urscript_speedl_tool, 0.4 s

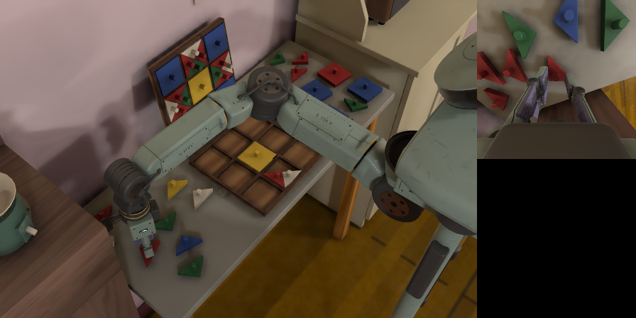R -228 1089 639, 0 100 0, 41 0 -91, 30. Base. Camera 1133, -1 77 63, 100 1 0

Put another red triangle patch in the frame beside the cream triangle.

speedl(in_tool([-0.002, -0.001, 0.013, 0.00, 0.00, 0.00]), a=5)
rq_move(255)
set_base([0.000, 0.000, 0.000])
